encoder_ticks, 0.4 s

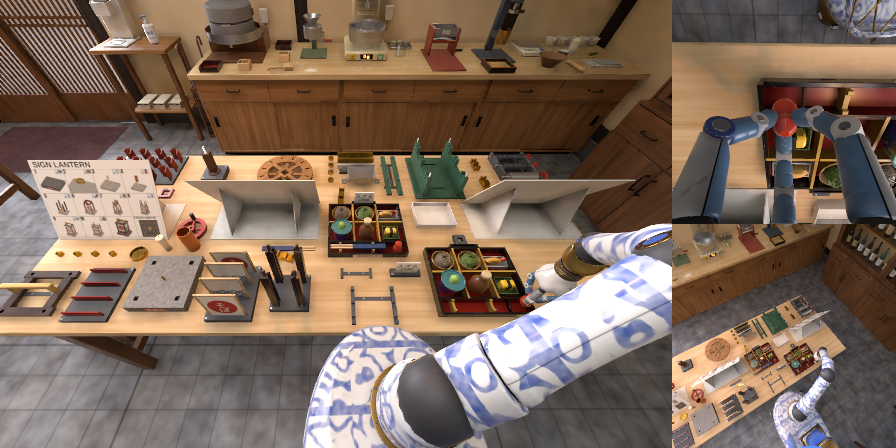R joints 73 50 20 91 -23 43 -101, 325 -439 93, 0 0 -100, 51 86 -1, 16, tips 0 -16 145, 15 8 146, -14 8 146. Torso joints 587. Base. Camera 16 149 826, 63 -2 -77, -3 -100 0
2875,2615,2278,3089,1783,2536,899,16,0,-16,145,15,8,146,-14,8,146,587,0,0,2048

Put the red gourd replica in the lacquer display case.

2870,2633,2270,3084,1779,2522,907,1,0,-6,141,2,1,139,-2,1,139,587,0,0,2048
